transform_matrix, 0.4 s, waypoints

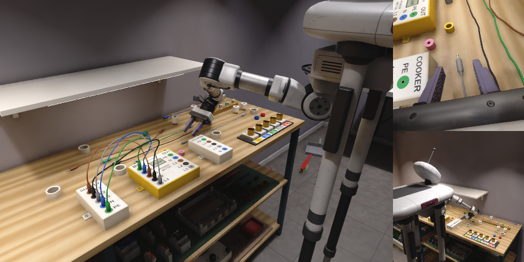R 755 95 50, 0 82 -57, 100 -1 0, 48. Base. Camera -97 882 611, 64 -63 -43, -70 -71 0
matrix: 0.008 1.000 0.004 0.755 0.568 -0.008 0.823 0.095 0.823 -0.005 -0.568 0.050; gripper: 0.048
base: 0.000 0.000 0.000

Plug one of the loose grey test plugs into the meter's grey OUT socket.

matrix: 0.000 1.000 -0.018 0.753 0.573 0.015 0.820 0.120 0.820 -0.011 -0.572 0.021; gripper: 0.020
